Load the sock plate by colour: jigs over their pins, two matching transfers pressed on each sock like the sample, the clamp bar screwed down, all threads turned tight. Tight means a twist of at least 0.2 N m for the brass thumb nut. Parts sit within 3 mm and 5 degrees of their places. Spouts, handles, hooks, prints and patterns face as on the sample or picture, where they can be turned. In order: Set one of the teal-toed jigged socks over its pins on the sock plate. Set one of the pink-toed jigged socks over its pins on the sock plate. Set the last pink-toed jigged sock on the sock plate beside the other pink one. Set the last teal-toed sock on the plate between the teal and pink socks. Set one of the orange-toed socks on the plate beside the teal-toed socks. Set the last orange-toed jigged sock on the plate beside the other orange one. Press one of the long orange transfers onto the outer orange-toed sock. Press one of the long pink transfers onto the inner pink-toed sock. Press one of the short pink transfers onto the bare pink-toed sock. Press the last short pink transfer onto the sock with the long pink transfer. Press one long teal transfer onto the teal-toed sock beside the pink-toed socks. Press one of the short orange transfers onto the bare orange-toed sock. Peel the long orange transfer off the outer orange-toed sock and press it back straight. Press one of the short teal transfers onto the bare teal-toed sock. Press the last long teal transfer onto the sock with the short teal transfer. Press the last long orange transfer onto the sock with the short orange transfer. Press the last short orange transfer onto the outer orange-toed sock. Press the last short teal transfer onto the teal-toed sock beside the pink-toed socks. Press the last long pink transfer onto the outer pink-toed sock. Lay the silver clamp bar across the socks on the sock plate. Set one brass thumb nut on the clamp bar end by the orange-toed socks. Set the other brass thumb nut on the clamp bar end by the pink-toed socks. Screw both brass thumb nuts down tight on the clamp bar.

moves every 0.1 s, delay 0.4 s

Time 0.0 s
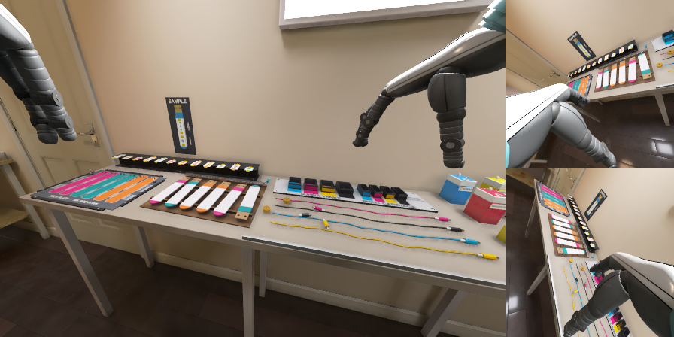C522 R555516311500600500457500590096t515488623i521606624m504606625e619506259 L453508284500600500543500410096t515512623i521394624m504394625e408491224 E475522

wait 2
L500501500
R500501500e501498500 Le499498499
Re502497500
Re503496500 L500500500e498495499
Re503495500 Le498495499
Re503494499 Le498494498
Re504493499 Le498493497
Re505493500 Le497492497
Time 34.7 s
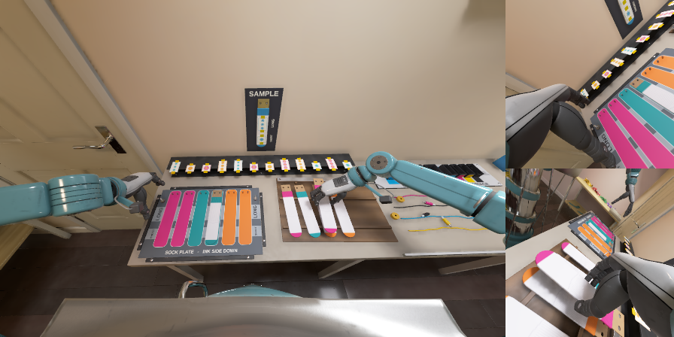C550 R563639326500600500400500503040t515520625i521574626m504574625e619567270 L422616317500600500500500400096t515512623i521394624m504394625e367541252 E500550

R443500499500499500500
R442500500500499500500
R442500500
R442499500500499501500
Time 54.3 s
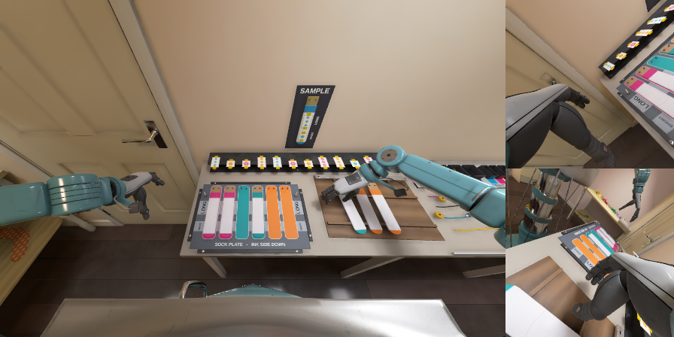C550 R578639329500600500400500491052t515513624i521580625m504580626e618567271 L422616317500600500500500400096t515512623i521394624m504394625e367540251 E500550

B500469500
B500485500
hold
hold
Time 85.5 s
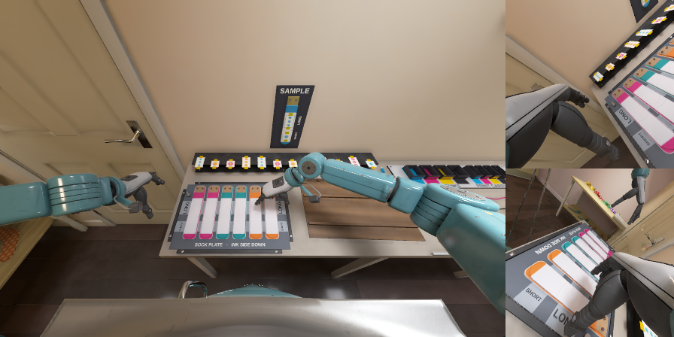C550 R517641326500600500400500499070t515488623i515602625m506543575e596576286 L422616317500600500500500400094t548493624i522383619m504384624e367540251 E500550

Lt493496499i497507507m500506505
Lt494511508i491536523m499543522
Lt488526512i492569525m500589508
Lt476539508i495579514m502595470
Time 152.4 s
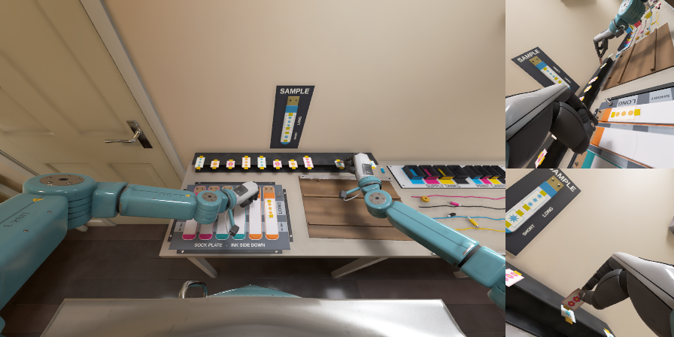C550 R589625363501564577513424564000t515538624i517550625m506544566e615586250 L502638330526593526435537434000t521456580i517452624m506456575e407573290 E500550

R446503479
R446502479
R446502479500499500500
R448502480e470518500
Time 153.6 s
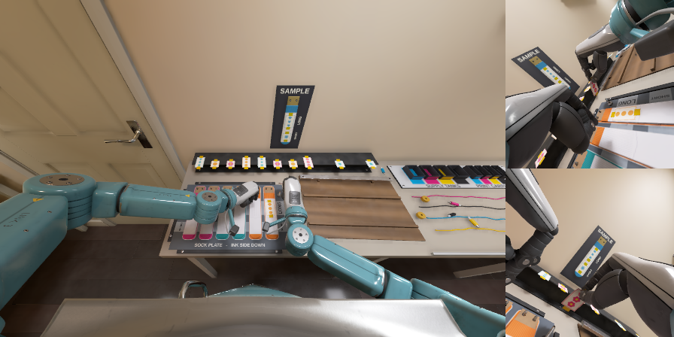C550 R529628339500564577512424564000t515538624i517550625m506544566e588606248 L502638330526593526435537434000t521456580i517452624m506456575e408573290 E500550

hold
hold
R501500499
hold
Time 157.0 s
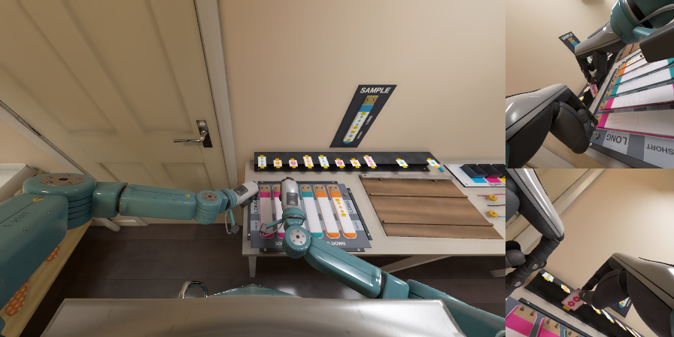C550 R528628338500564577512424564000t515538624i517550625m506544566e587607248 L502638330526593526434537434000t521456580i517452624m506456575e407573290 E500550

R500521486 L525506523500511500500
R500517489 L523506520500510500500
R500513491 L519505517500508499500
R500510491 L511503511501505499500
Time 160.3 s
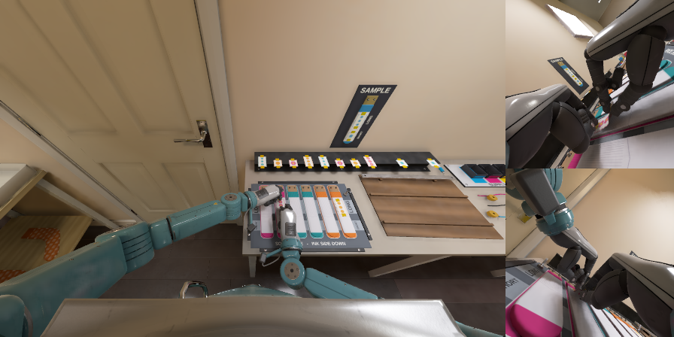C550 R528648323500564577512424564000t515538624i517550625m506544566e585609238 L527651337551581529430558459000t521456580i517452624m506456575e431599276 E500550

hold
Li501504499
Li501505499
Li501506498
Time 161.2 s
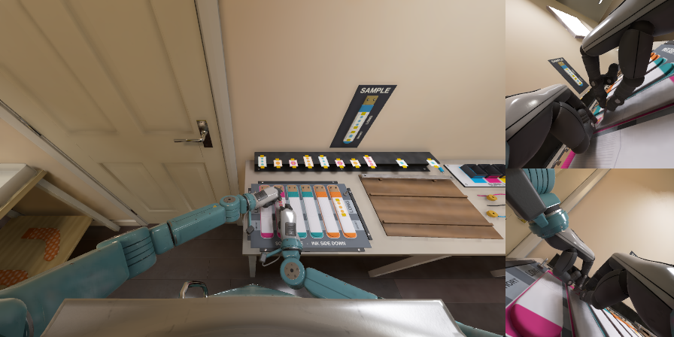C550 R528648323500564577512424564000t515538624i517550625m506544566e585609238 L526652336552580530430560460000t521456580i517448626m506456575e432600274 E500550

Rt500497500i499502501
Rt500492500i498509500m500500503 Li501508497
Rt500491500i499508499m500500505 Li501509497
Rt500491500m500500506
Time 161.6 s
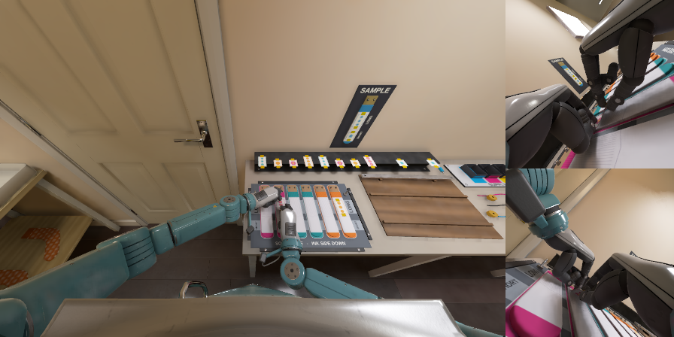C550 R528648323500564577512424564000t515537624i517552626m506544566e585609238 L526652336552580530431560460000t521456580i517448626m506456575e432601274 E500550

Rt500494500m500500505 Li501508497
Rm500500502
R500499499t501495500m500500501 Li502509497
R500498500m500500501
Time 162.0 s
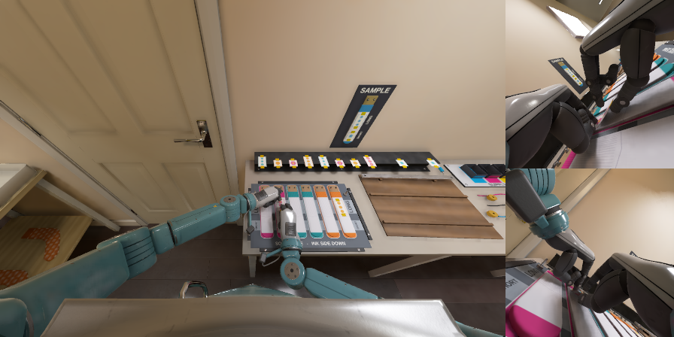C550 R528648323500564577512424564005t515530624i516558626m506544569e585609238 L526652336552580530431560460000t521456580i517451625m506456575e432600274 E500550

Rt500497501 Li502511496
R500499500t500499501
R500499499t500500501
R500499498t500501501 Li501511496
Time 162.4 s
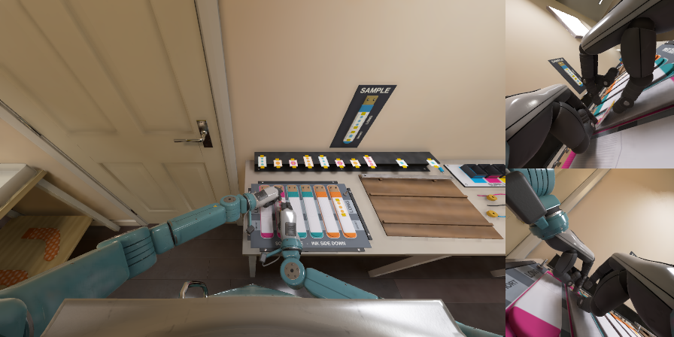C550 R528647323500564577512424564011t515526624i516561625m506544573e585609238 L526652336552580530431560460000t521456580i517450625m506456575e432600274 E500550

R500499498t500503500
R500500498t500505500 Li502511496
R500500498t500506499
R500500498t500506499
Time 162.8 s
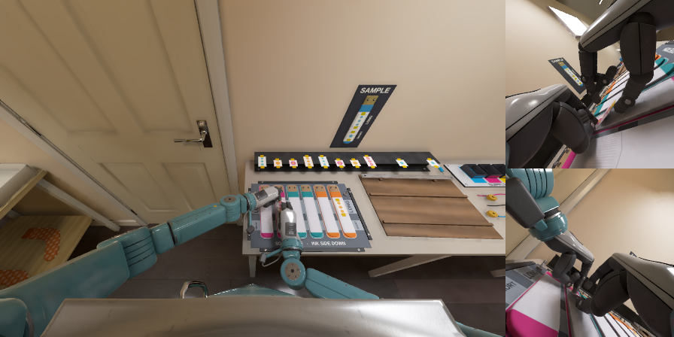C550 R528647323500564577512424564013t516524625i516561625m506544574e585609238 L526652337552580530431560460000t521456580i517451625m506456575e432600274 E500550

hold
R500500500
Rt499501500
hold
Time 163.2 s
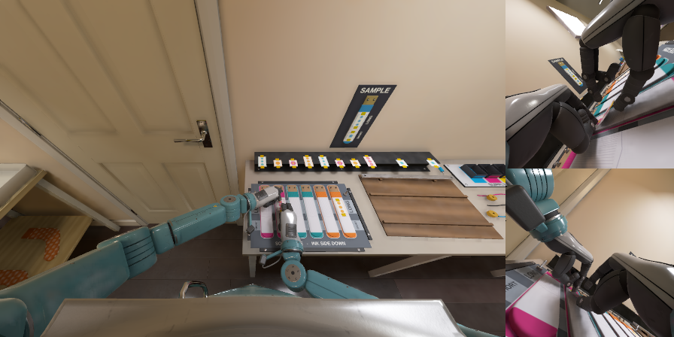C550 R528646322500564577512424564009t516528625i516561625m506544574e586609237 L526652337552580530431560460000t521456580i517452625m506456575e432600274 E500550

hold
R500500500
R500500499
R500500496e502499501
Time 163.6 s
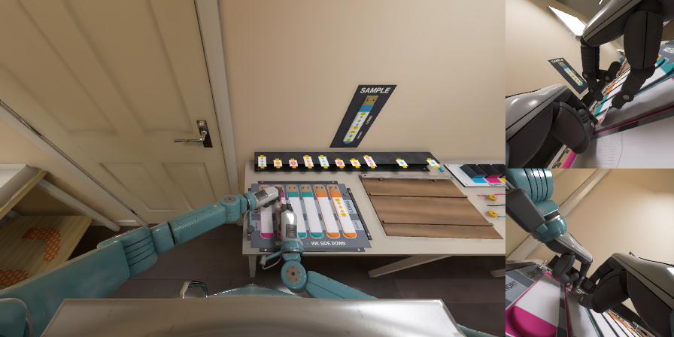C550 R528646321500564577512424564005t516532624i516561625m506544574e586609237 L526652337552580530431560460000t521456580i517452625m506456575e432600274 E500550

R500501493
R500501490
R500501489
R500501492
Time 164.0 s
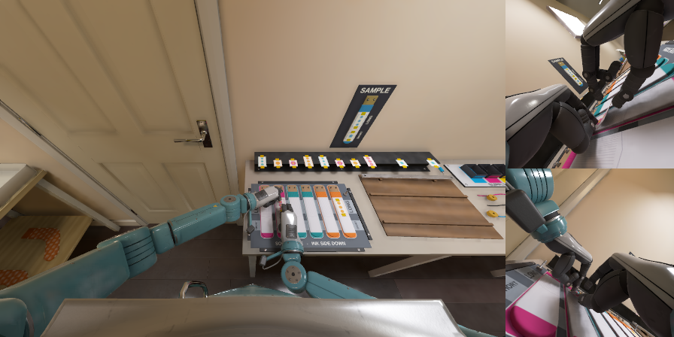C550 R528646321500564577512424564005t515532624i516561625m506544574e586609237 L526652337552580530431560460000t521456580i517452625m506456575e432600274 E500550

R500501496
Li501509496
hold
hold
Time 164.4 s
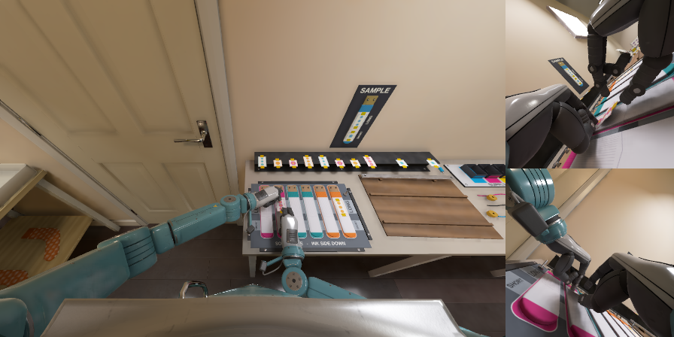C550 R528646317500564577512424564005t515532624i516561625m506544574e587609235 L526652337552580530431560460000t521456580i517452625m506456575e432600274 E500550

L498507500i502509496
L499504500
L499500500i502509496
L500496500i501509496
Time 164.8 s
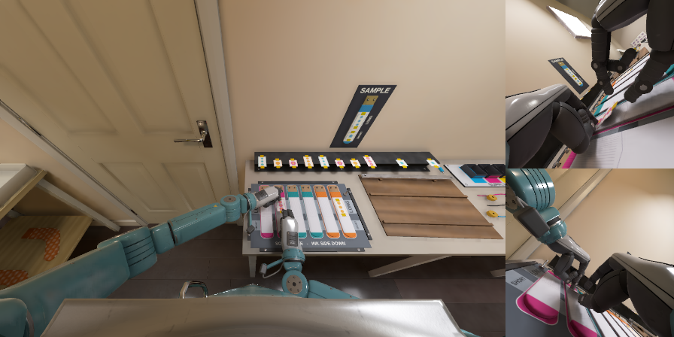C550 R528647316500564577512424564005t515532624i516561625m506544574e587609234 L526652337552580530431560460000t521456580i517453624m506456575e432600274 E500550

L500495500i500506497
L500496500i500501499
L501497500i499495502
Li498492504
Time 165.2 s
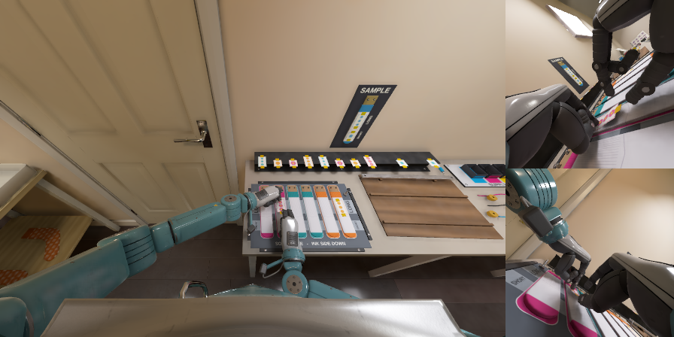C550 R528647316500564577512424564005t515532624i516561625m506544574e587609234 L527651337551581530430559459000t521456580i519458623m506456575e431599275 E500550

Li498492504
Li499495502
hold
Rt500497500i499503500 L500501501
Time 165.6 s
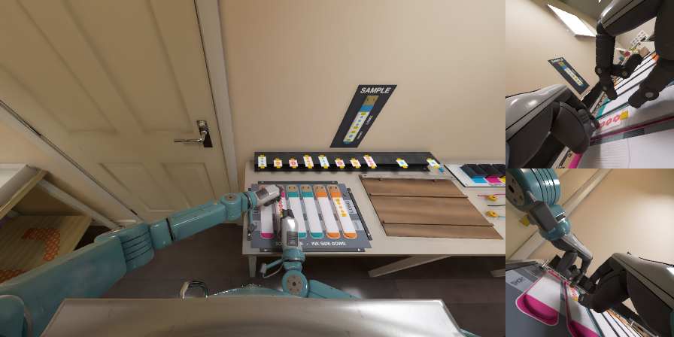C550 R528646316500564577512424564005t515532624i516561625m506544574e587609234 L527650337550581530430559459000t521456580i518459622m506456575e431598276 E500550

R501499500 L500501502
L499504503
R502498500 L498507503
R503498500i500501500 L498508501
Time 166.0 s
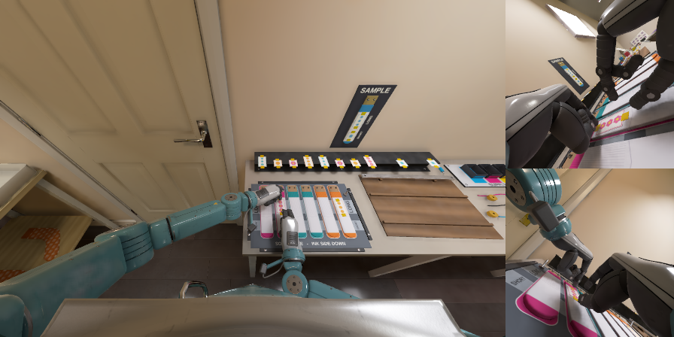C550 R528647316500564577512424564005t515532624i516561625m506544574e587609234 L527650337550581530430559459000t521456580i517454624m506456575e431598276 E500550

R503497500 L499506500
R503498500 L499504499
R503498500 L500499499i500498501
R503498500 L501496494
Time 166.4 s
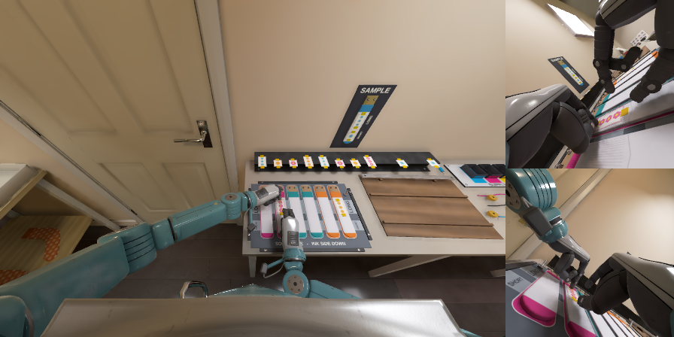C550 R529646316500564577512424564009t515529624i515564625m506544574e588608234 L527651338551581530430559459000t521456580i517454624m506456575e432599276 E500550

R503497500 L502495485
R503497500 L500498481
R503497500 L499503483i500501500
R503498500 L499506489
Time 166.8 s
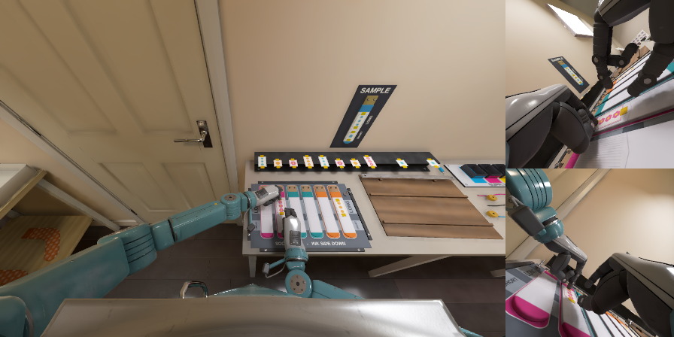C550 R530645316500564577512424564009t515529624i515564625m506544574e589608234 L526651337551581530430559459000t521456580i517452625m506456575e432599275 E500550

R503498500 L499506495
R502497500 L500502497
R502497500 L501497495
R503498500 L501495490
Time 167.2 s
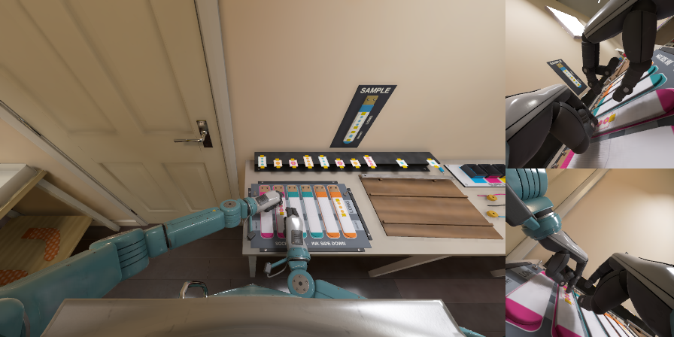C550 R531644316500564577512424564009t515529624i515564625m506544574e591607234 L527651331550581530430559459000t521456580i517452625m506456575e428600273 E500550

R503498500 L501496483
R503497500 L500500481
R503497500 L499506486
R503498500 L499507493
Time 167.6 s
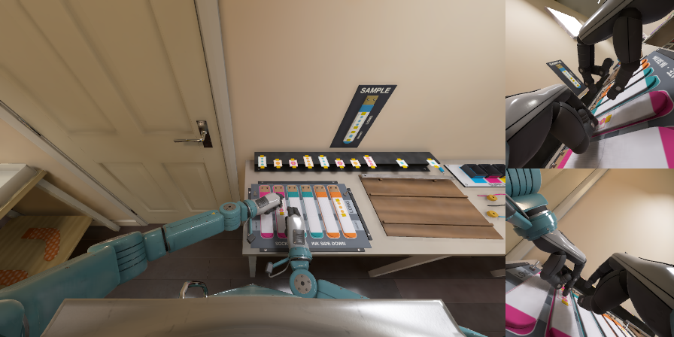C550 R532642316500564577512424564009t515529624i515564625m506544574e592607233 L527651328550581530430559459000t521456580i518453624m506456575e427601271 E500550

R503498500 L499506497
R503497500 L500502499
R503497500 L501497500
R503498502 L497491500
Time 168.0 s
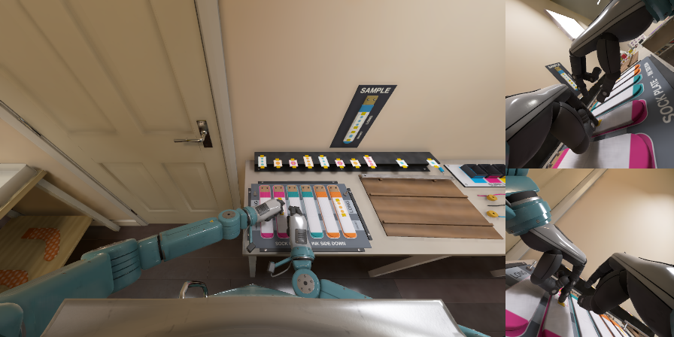C550 R534641316500564577512424564009t515529624i515564625m506544574e593606233 L526652322551581530430559459000t521456580i517452624m506456575e425603267 E500550

R503498504 L488486499
R505498514 L473485499
R507499529 L458486498
R510500542e499498525 L448487498
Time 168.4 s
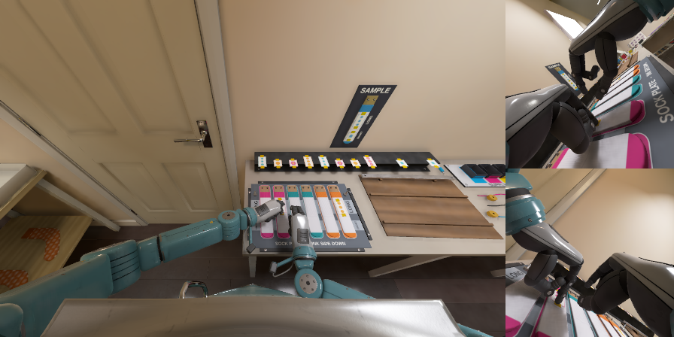C550 R535640316500564577512424564009t515529624i515564625m506544574e594605233 L527651322551581530430559459000t521456580i517453624m506456575e425603267 E500550

R511500551500500501500e498498531 L444488498
R512500556e495497532 L450489498
R512500557e492497532 L460491498
R512500555e491496532 L473494499
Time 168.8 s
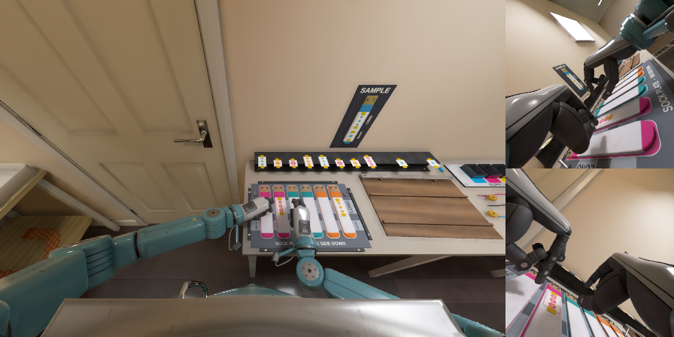C550 R537640324500564577512424564009t515529624i515564625m506544574e595605236 L513645321550581530430558459000t521456580i518453624m506456575e413598268 E500550

R511501552e489495531 L487498499
R509500543e490495526
R506500528
R504500514
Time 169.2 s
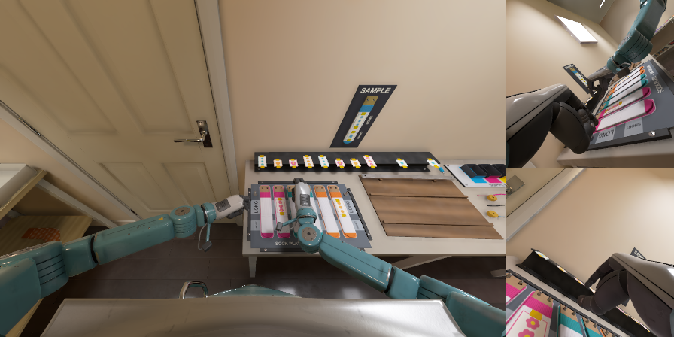C550 R542640348500564577512424564009t515529624i515564625m506544574e593604249 L494640320550581530430559459000t521456580i518453624m506456575e396591263 E500550

hold
L500500500
hold
hold
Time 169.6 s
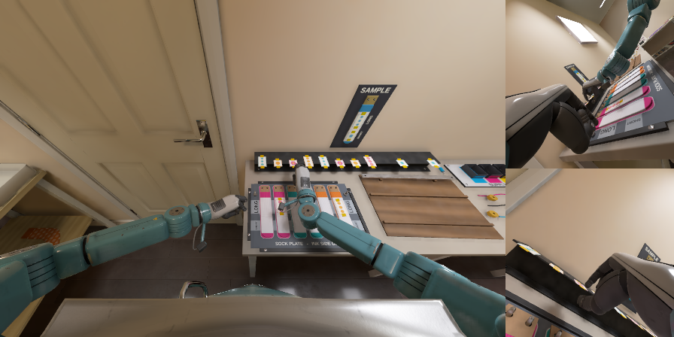C550 R545640363500564577512424564009t515529624i515564625m506544574e589602260 L492640320550581530430559459000t521456580i518453624m506456575e394590261 E500550

R499500503
R499500507
R499500512
R500500514t500502500i500498500
R500500513t500504500i500496500
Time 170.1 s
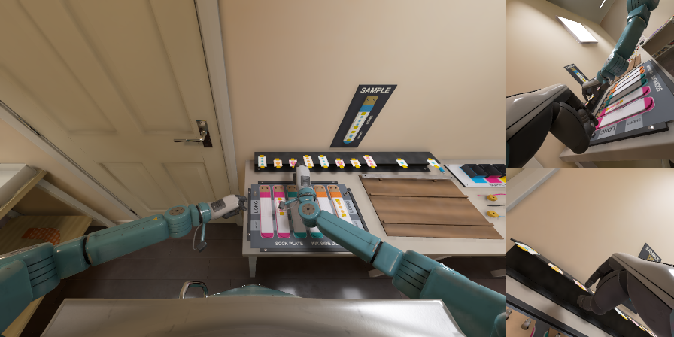C550 R546640364500564577512424564009t515529624i515564625m506544574e588602261 L492640320550581530430559459000t521456580i518453624m506456575e394590261 E500550

R500499509
R500499505t500503500i500496500
R500498502t500503500i500496500
Ri500496500
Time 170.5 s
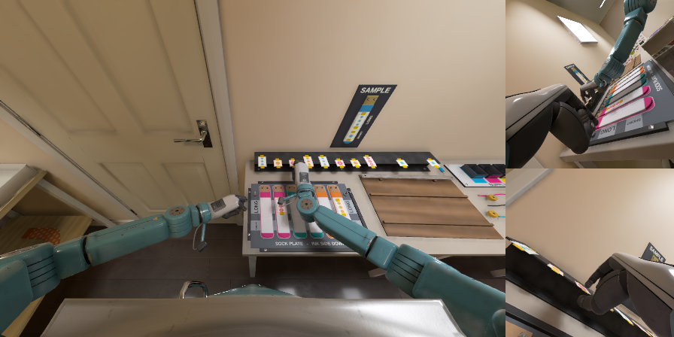C550 R545640369500564577512424564008t515530624i515563625m506544574e586601263 L492640320550581530430559459000t521456580i518453624m506456575e394590261 E500550

R500498500t500503500i500496500
Rt500503500i501495500
Rt500503500i501495500
Rt500503501i501495500
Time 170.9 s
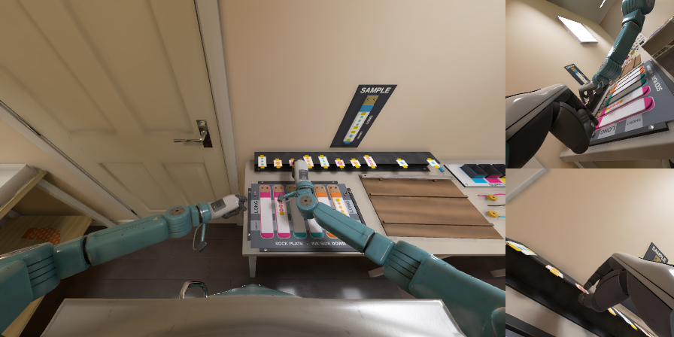C550 R545639371500564577512424564001t515534624i516558625m506544574e585601265 L492640320550581530430559459000t521456580i518453624m506456575e394590261 E500550

Rt500503501
Rt500504500i500499500
R500500501t500502499i500497499
R500498501t501505498i501493498m500500498
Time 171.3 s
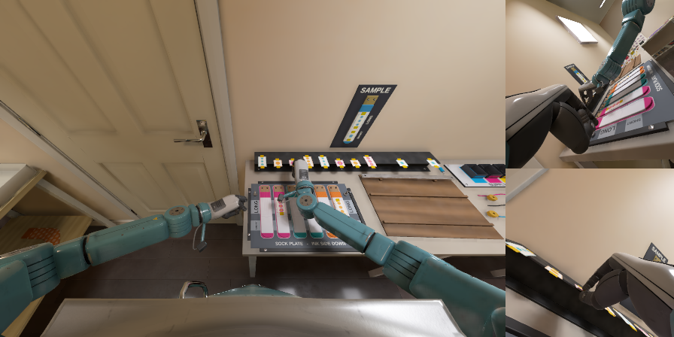C550 R545639371500564577512424564000t515537624i517553626m506544574e585601265 L492640320550581530430559459000t521456580i518453624m506456575e394590261 E500550

R500495502m500500497
R500492503t500506498i501493498m500500497
R500489504m500500497
R500488505m500500497
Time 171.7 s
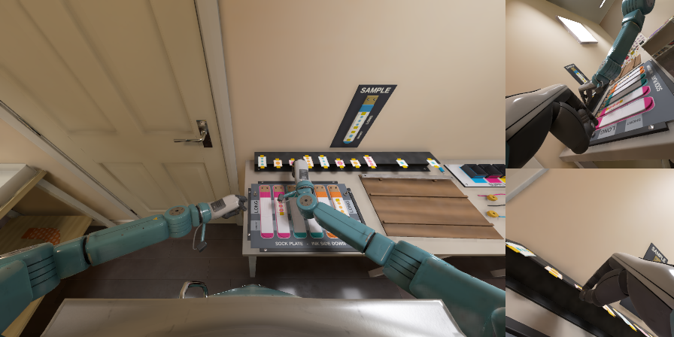C550 R545639371500564577512424564000t515539625i517552626m506544574e585601265 L492640320550581530430559459000t521456580i518453624m506456575e394590261 E500550

R500484505m500500497
R500479503
R497479497m500500497
R492482487
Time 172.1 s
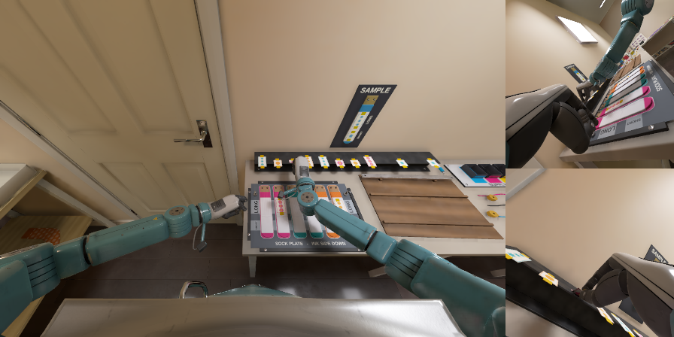C550 R545635372500564577512424564000t515539624i517551625m506544571e586600266 L492640320550581530430559459000t521456580i518453624m506456575e394590261 E500550

R486491473e506503489
R479500461
R474506453
R472508450
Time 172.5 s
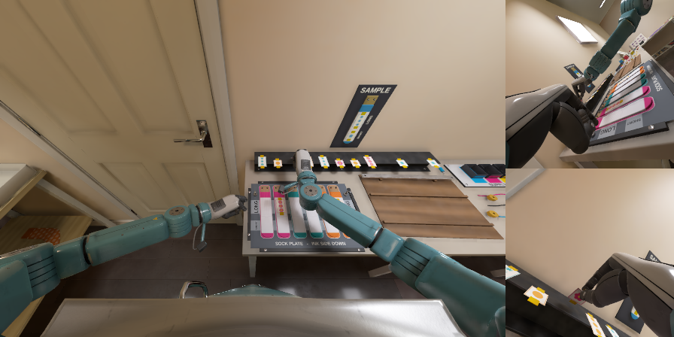C550 R544626371500564577512424564000t515539624i517551625m506544567e589599265 L492640320550581530430559459000t521456580i518453624m506456575e394590261 E500550

R472509450
R472509450
R472509450e489511477
R472509450
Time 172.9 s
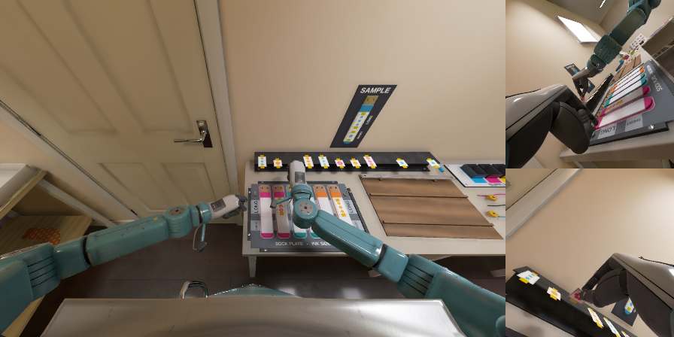C550 R535627355500564577512424564000t515539624i517551625m506544566e589602259 L492640320550581530430559459000t521456580i518453624m506456575e394590261 E500550

R473509451 L503500501499500500500
R474510452 L507501502498500502500
R480513457 L515503503496500506500
R487518466 L524505506494500511500e517472553
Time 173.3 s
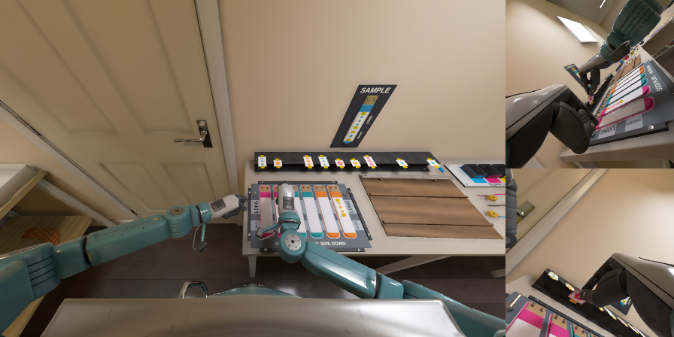C550 R522631331500564577512424564000t515539624i517551625m506544566e584608245 L492640320550581530430559459000t521456580i518453624m506456575e394590261 E500550

R493521476 L527505508493500513500
R498522485 L523505508494500512500
R500520490e497501499 L515504504495500508500
R500515493 L507502501497500504500
